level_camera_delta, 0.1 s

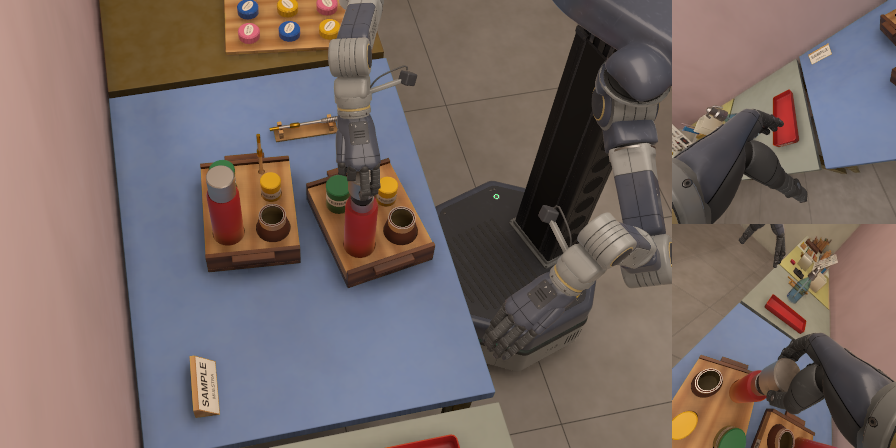R 73 1375 1002, -1 100 0, 16 0 -99, 46, tips 18 15 125, 24 75 125, 6 76 125, -10 43 56, -22 42 51. L 330 1396 709, 0 100 0, 87 0 49, 96, tips 15 12 123, 21 -106 124, 4 -106 125, -13 -107 122, -28 -104 102. Base. Camera 1657, 1 84 55, 100 -1 0

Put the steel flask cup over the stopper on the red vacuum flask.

R500506500498500500485t501534491i498483496m500483495r500500500l501500501 L500500500 B500500500
